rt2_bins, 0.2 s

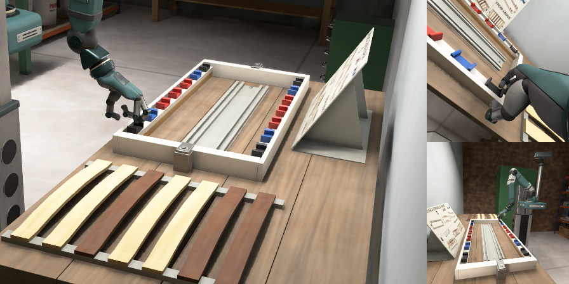R 69 -368 55, -1 0 -100, 0 -100 0, 23, tips 17 20 107, 17 72 108, 7 44 74. Base. Camera -1264 -933 649, 89 22 -40, 27 -96 7

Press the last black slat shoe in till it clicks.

0 129 129 116 128 127 129 199 128 128 128 128 128 128 128 128 128 128 128 128
